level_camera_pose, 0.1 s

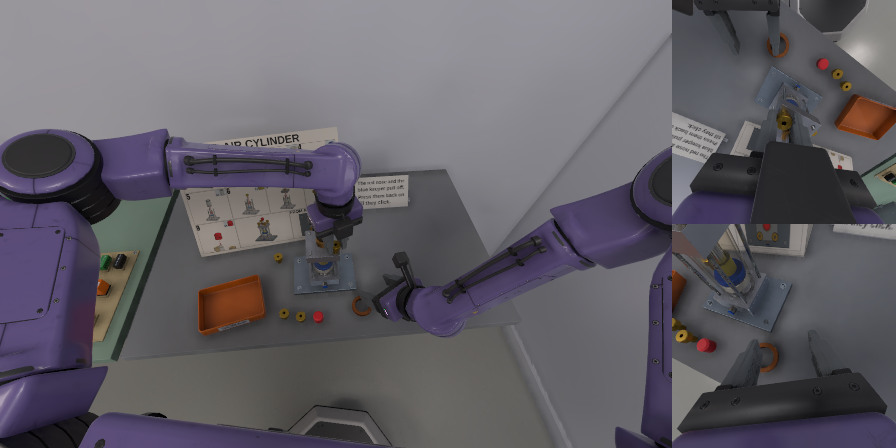R 97 625 300, -39 73 56, 82 0 57, 65. L -2 501 343, 0 100 0, -91 0 -42, 22. Base. Head 6 51. Camera 680, 0 78 62, 100 0 0
R524656325461573556582500557065 L500625336500600500409500458022 B500500500 E500500

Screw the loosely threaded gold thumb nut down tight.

L500625335500600500401500516000
